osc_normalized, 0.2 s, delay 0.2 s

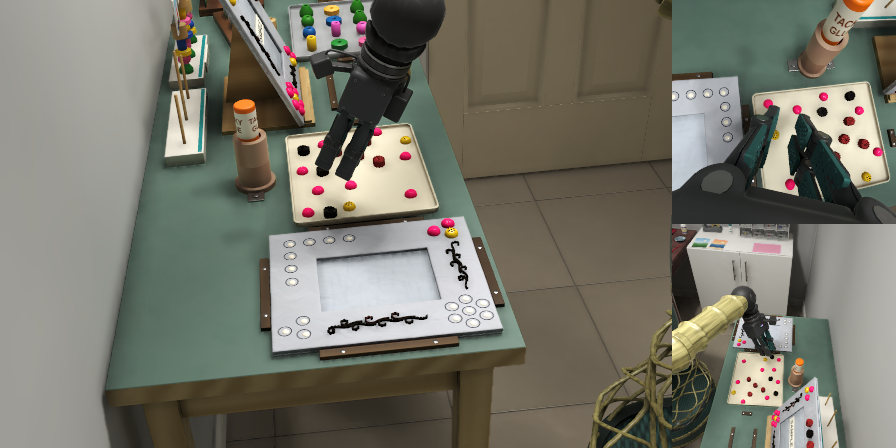R 639 46 905, 41 -5 -91, -11 -99 0, 24. Camera 409 1018 1510, 20 -79 -58, -98 -20 -6

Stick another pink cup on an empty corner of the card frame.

[0.102, -0.050, -0.095, -0.004, -0.004, -0.010, 0.58]
